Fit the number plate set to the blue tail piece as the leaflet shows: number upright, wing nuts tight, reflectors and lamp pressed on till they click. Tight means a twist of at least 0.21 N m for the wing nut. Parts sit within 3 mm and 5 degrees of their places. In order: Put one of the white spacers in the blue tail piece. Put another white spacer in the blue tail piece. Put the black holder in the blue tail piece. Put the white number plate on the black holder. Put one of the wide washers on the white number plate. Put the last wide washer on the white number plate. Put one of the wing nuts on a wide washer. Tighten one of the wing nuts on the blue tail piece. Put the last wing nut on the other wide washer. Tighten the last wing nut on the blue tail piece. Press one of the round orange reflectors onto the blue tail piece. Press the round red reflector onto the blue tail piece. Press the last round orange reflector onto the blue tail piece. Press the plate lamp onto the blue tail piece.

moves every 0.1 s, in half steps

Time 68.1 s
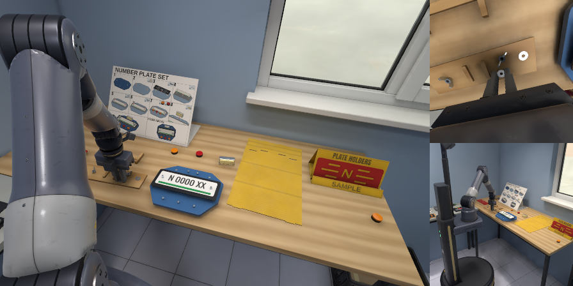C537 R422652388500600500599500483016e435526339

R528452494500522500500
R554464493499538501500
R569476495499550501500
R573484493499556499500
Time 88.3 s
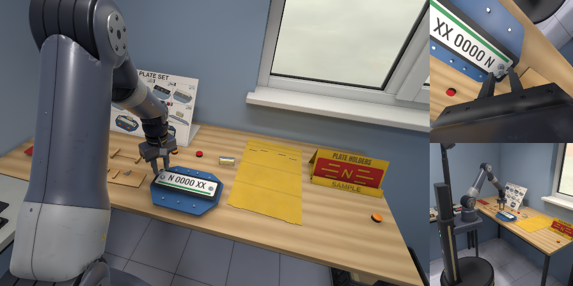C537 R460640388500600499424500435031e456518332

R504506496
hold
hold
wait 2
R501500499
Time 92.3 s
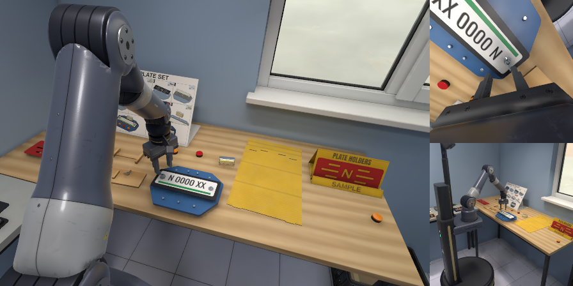C537 R460644395500600499435499424044e456523338

R514500517501488499500
R521498510503488500500
R527498501501486501500
R527498493500486500500
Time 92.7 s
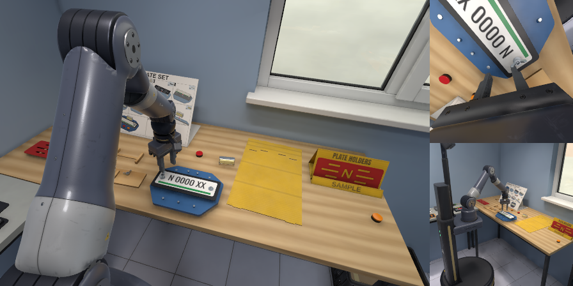C537 R464644397500600499443499418044e458524339

R524500487501486499500
R521500481501488499500
R515498476500488500500
R507498476500486500500
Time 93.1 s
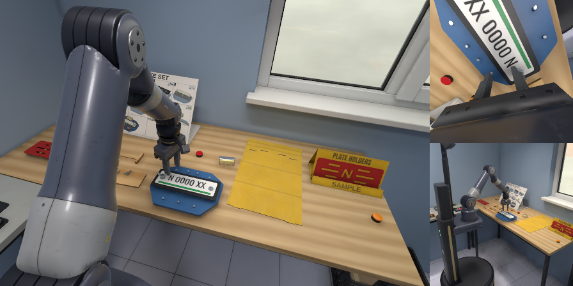C537 R468644394500600500451500413044e460523337

R498498476500486500500
R490500479499486499500
R483500480499486499500
R477498486500486500500
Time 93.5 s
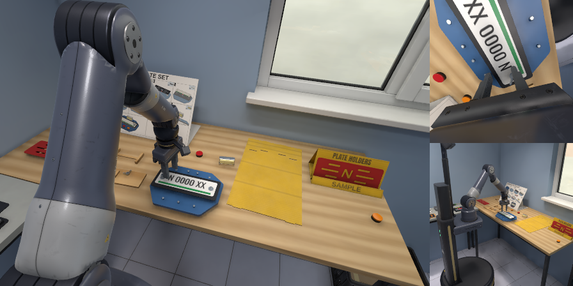C537 R467644390501600500461500408044e459521335

R472498492500486500500
R468498502499488501500
R468500508499488501500
R472500515500486500500
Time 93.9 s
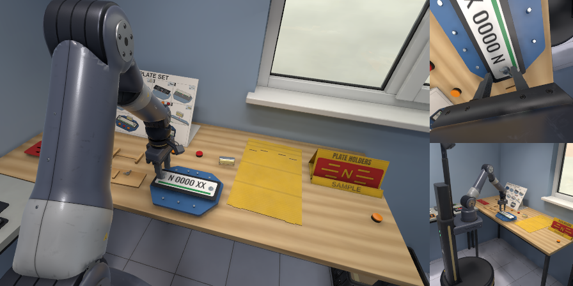C537 R460644390500600499470499405044e456521336

R478498517500486500500
R485498519501488501500
R493500521501488501500
R502500521500486500500
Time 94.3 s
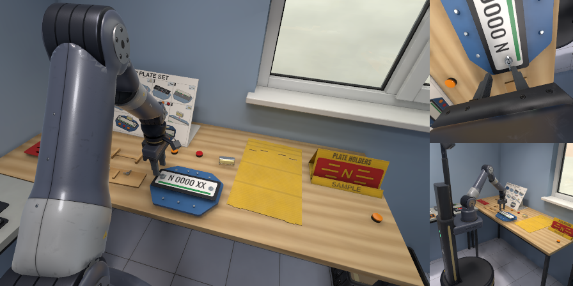C537 R457644394500600499480499402044e454523338

R509498520500486500500
R517498514501488501500
R524498510503488500500
R527500504501486499500
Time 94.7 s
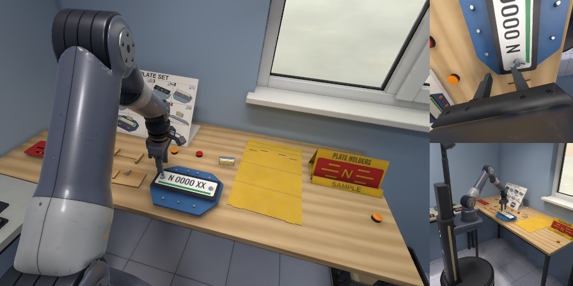C537 R459644398500600499490499401044e456524339

R527500498500486500500
R527498490500486500500
R521498484500486500500
R512498479500486500500
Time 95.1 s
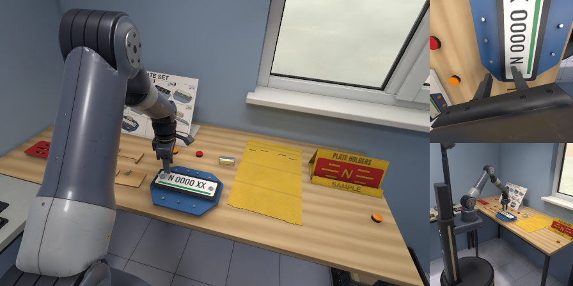C537 R465644397500600499501499400044e458524339

R507500476500488500500
R498500476500488500500
R488498475500486500500
R480498478499486499500
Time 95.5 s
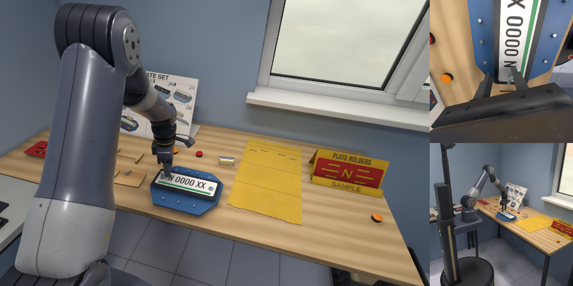C537 R464644392500600500511500401044e458522336

R473498482499486499500
R469498489500486500500
R469498492500488500500
R482500496
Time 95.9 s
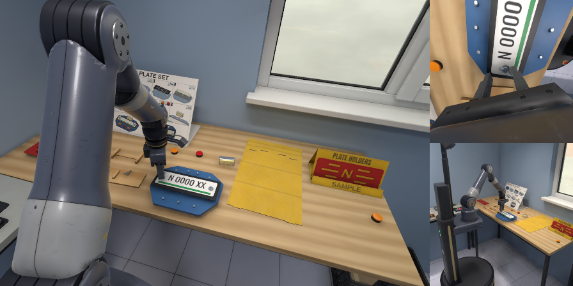C537 R458644390501600499521499402044e455520335

R493500499
hold
hold
R489498503501494501500
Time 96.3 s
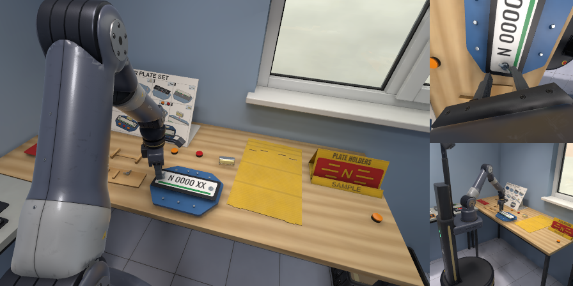C537 R457644390501600499522499402044e454521335

R479498507501488501500
R479498513500486500500
R486500517500486500500
R495500520500486500500
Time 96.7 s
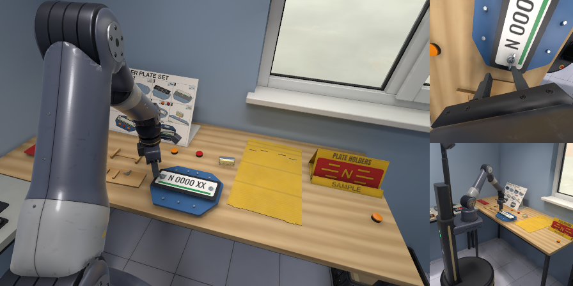C537 R453644393501600499532499405044e452522337

R503498520500488500500
R512498520501488501500
R519498518501486501500
R524500512500486500500
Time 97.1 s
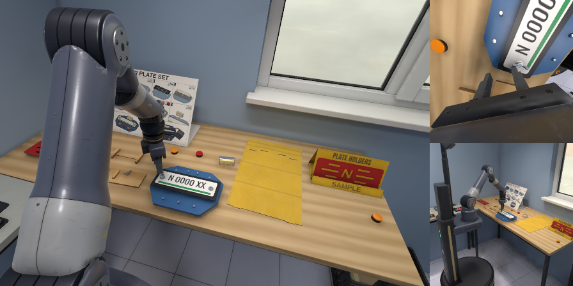C537 R455644397500600499542499409044e453524339

R528500508500486500500
R527500498500486500500
R522498491501486499500
R517498486501486499500
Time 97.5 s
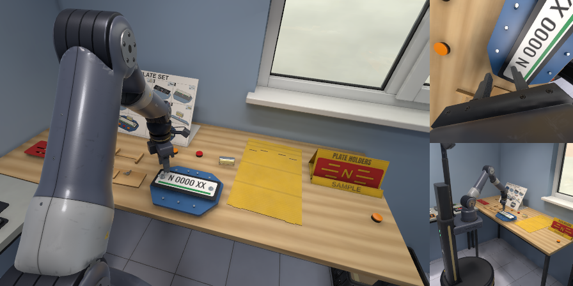C537 R461644397500600499551499414044e456524339

R512498479500488500500
R505498474500488500500
R498498470500486500500
R488498472500486500500
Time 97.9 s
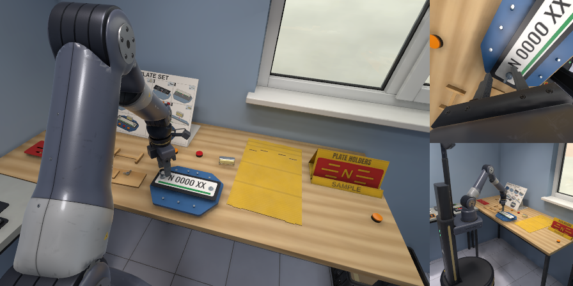C537 R461644392500600500559500420044e457522337

R481500473500488500500
R474500475500488500500
R471498481500486500500
R472498489499486501500
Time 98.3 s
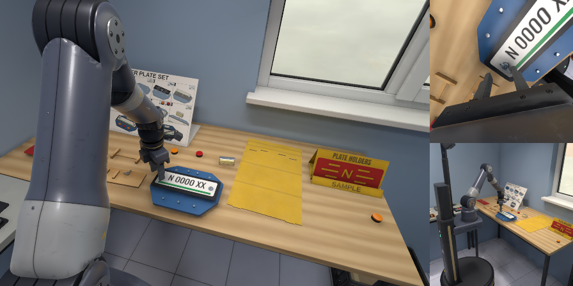C537 R455644388500600500567499426044e454520335

R475500498499488501500
R476500505500488500500
R482500510500486500500
R489498517500486500500
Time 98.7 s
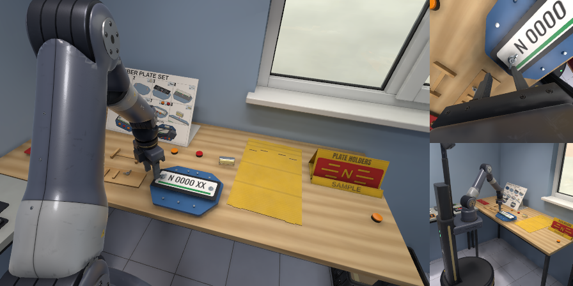C537 R451644389501600499575499433044e451520335

R496498521500486500500
R503498523501486501500
R512498522501488501500
R517500520500488500500
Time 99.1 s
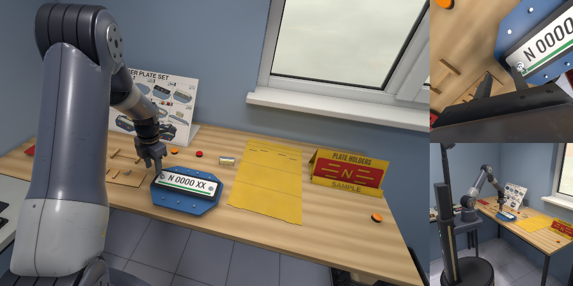C537 R452644394500600499581499441044e452522338

R520500517500486500500
R523498508501486501500
R524498498501488499500
R521498490501486499500
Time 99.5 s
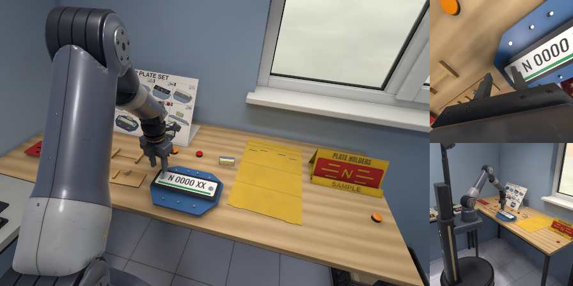C537 R456644395500600499586499450044e454523339

R518500484500486500500
R515500476500486500500
R511498472500488500500
R512496473500492500500
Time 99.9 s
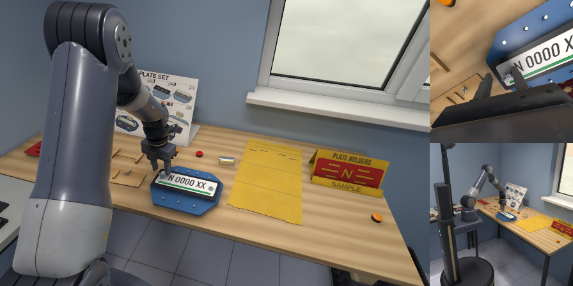C537 R459644391500600499591500458044e456521337

R517496477
R510496481
R501498484
R497500489
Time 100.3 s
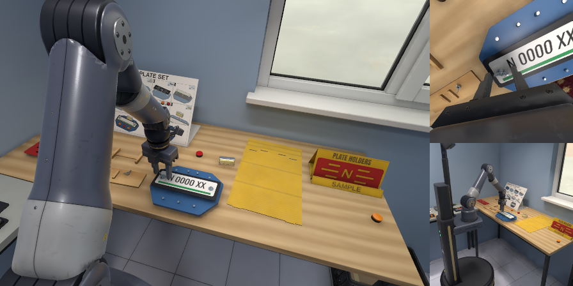C537 R461644387500600499591500459044e456520334

R499498496
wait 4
R500500497
hold
R499500499
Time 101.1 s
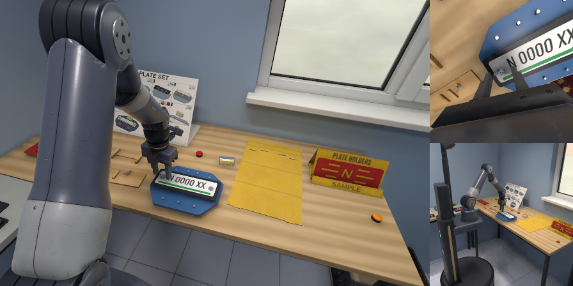C537 R460644387500600499591500459044e456520334

hold
hold
hold
R501498499500500500460
R501498499500500500460
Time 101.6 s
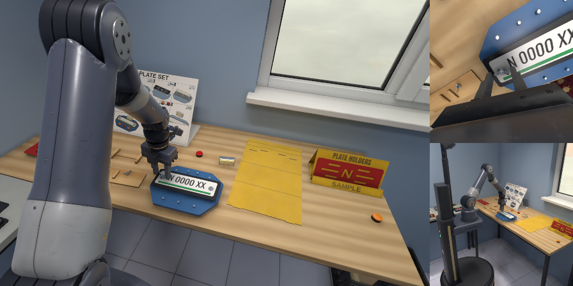C537 R460644387500600499591500459036e456520334

R501498499500500500460
hold
hold
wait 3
R499498499500540500500
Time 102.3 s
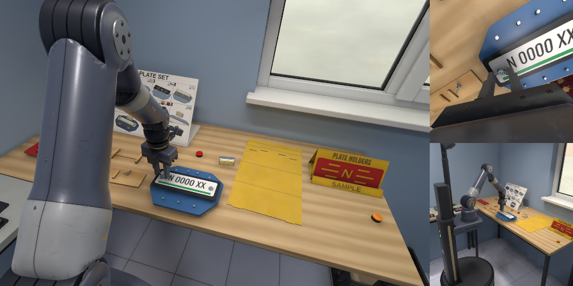C537 R460644387500600499589499455031e456520334

R499500499500578500500
R500500497500592500500
R500500497500594500500
R500500497500594500500
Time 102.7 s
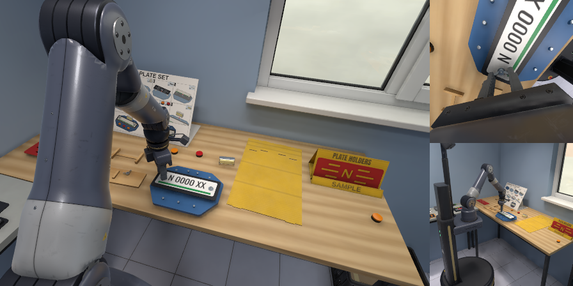C537 R460644387500600499540499408031e456520334

R500500497500590500500
R500500497500582500500
R500500497500570500500
R500500497500564500500
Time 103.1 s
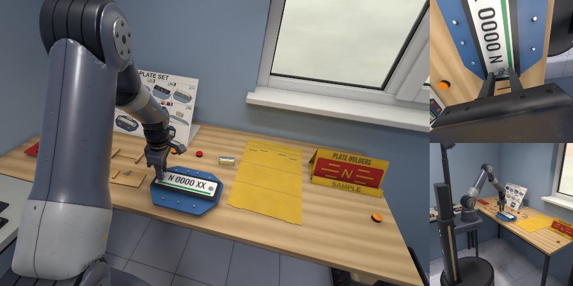C537 R460644387500600499483499401031e456520334

R500500497500564500500
R500500497500566500500
R500498497500562500500
R500498497500546500500
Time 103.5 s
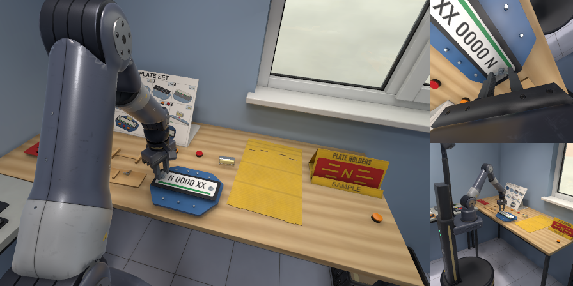C537 R460644387500600499441499419031e456520334

R500498497500532500500
R500498497500496500500
hold
hold
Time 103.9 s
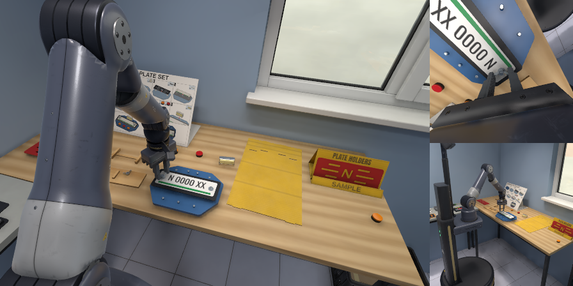C537 R460644387500600499440499420030e456520334

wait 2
R500498497500506500500
R500498497500512500500
R500498497500510500500
R500498497500506500500
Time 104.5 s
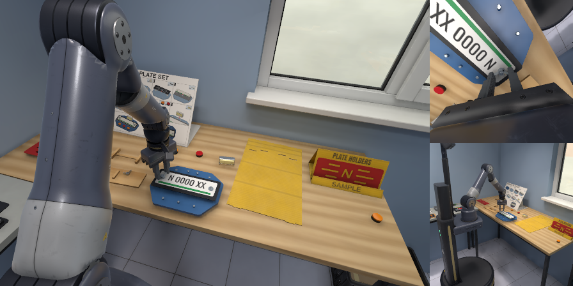C537 R460644387500600499436499423030e456520334

hold
hold
R500498497500500500500
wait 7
R500498497500500500514
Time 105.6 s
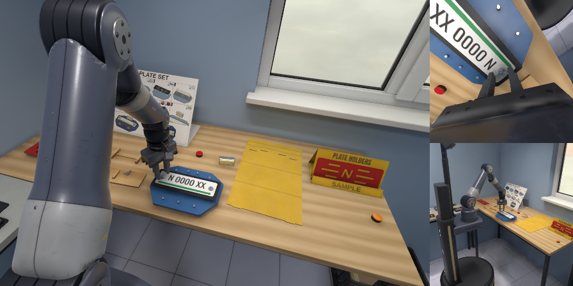C537 R460644387500600499436499423030e456520334

hold
hold
hold
hold
hold
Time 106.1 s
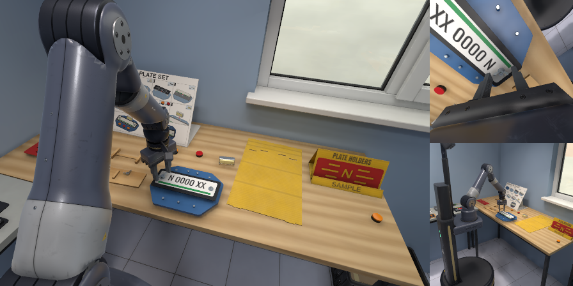C537 R460644387500600499436499423044e456520334

R501476499500502500500
R497454500
R482442505501504501500
R462444511501508501500
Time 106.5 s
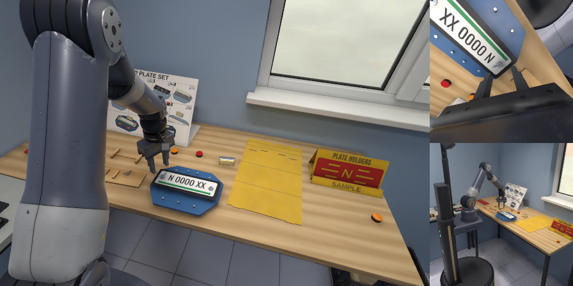C537 R457635388500600499434499425044e455516330

R431458522500514500500
R407480530500516500500
R397504531501518501500
R404522530501518501500
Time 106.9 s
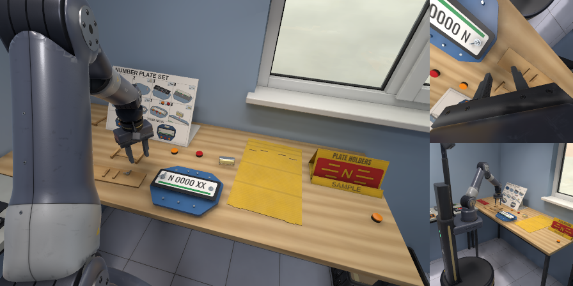C537 R438632395500600500425500434044e446517331

R424538524501516501500
R445546516501512501500
R461544512501508501500
R470536508501504501500
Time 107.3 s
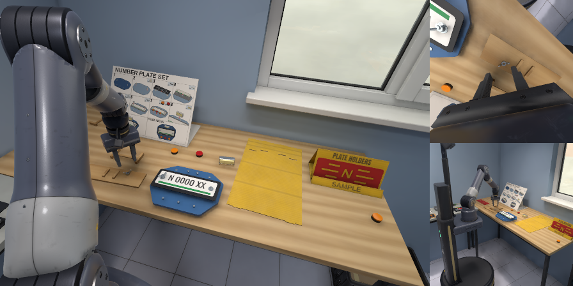C537 R426642399500600500420500441044e439524338

R485518504
R497504500
hold
hold
hold
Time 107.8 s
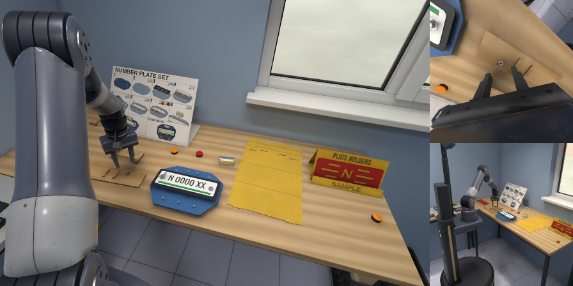C537 R424643399500600501419500441044e438525339

hold
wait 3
R504510493500502500500
R507522487
R507526487499502499500
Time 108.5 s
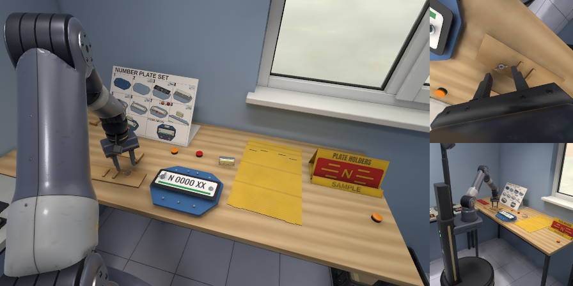C537 R425647397500600500419500442044e438526340

R506522491
R503520494
R501516496
R501512499
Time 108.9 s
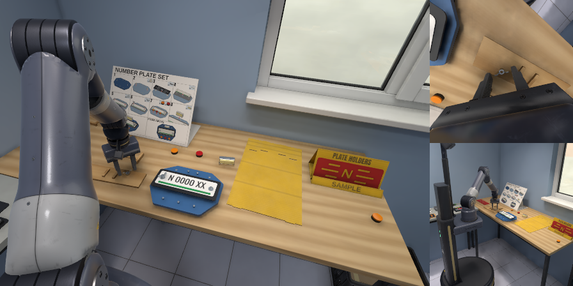C537 R425651397500600500419500442044e437528342

R501510499
hold
hold
hold
R501498499500500500460
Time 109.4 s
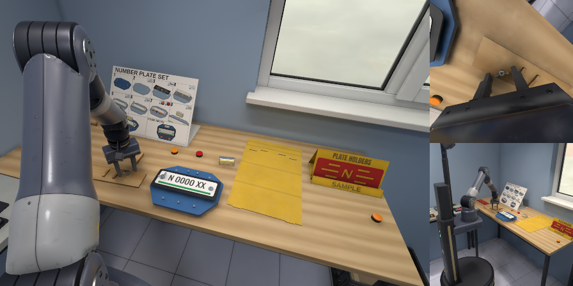C537 R426652397500600500419500442044e437529343

R501498499500500500460
R501498499501500501460
R500498497501500501467
hold
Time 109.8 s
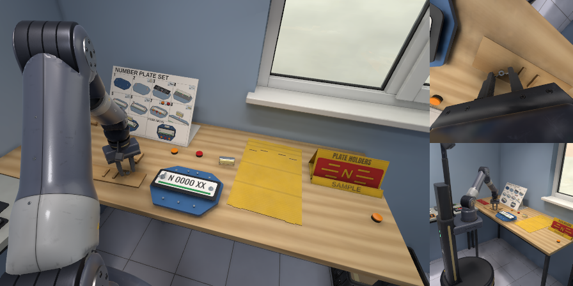C537 R425652397500600500419500442031e437529343

hold
hold
hold
R501476499
R506454497500502500500
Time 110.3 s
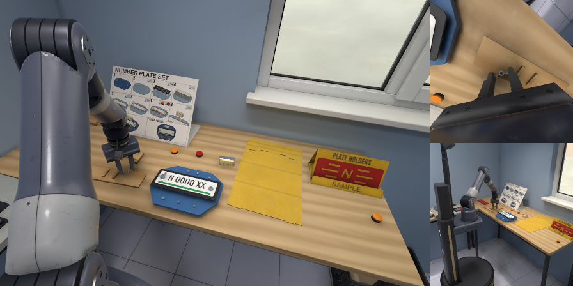C537 R425649397500600500418500442031e437528342

R524446493504504499500
R548446488511504494500
R576446482520506488500
R596452476525510483500
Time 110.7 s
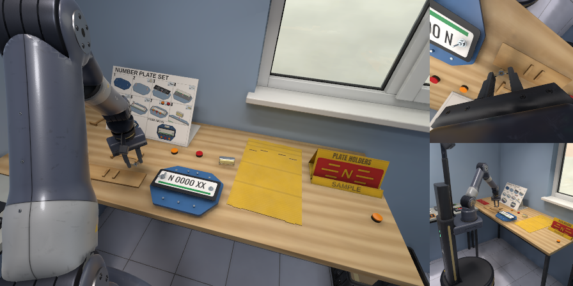C537 R438637394506599511416511446031e442518332

R608462474528512480500
R613472473524512478500
R616484473512512484500
R616492473501514493500
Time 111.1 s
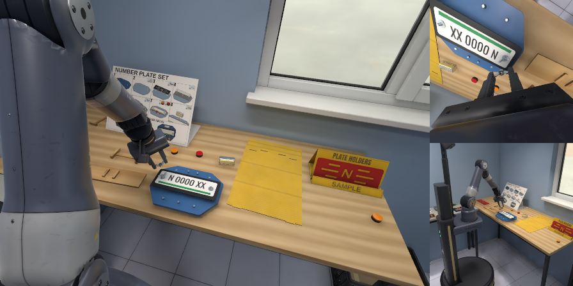C537 R462632388520595523414528457031e450511322

R616500473489514503500
R611506474479512513500
R606514477478510520500
R599516479479508522500
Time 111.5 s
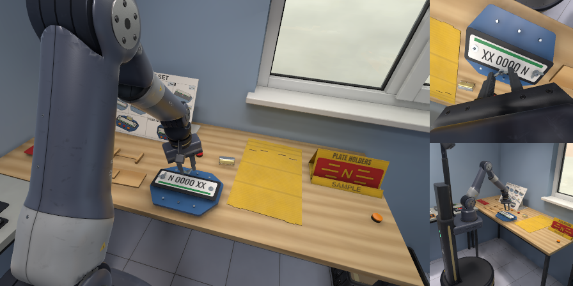C537 R486634383510599508409512461031e463512323

R587518479482506519500
R570518482489506514500
R556514485494504509500
R545510488497502503500
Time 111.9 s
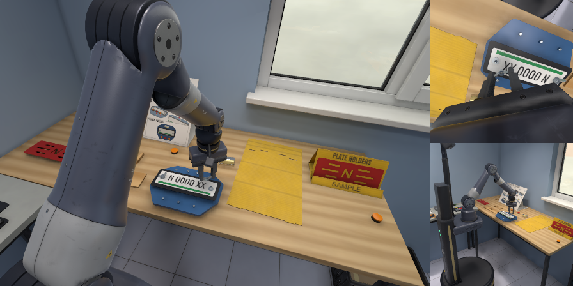C537 R501638380500600500407500464031e475517327

R524504493499502501500
R506502497
hold
hold
hold
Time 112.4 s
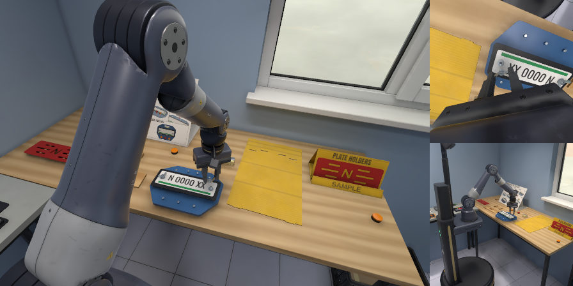C537 R503639379500600499406500465031e477518327

hold
hold
R499498499
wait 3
R503502489
R504506482
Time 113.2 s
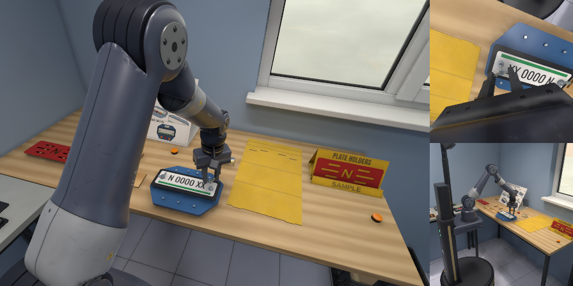C537 R503639378500600499406500465031e477518327

R505510483
R504510490
hold
R500500497
hold
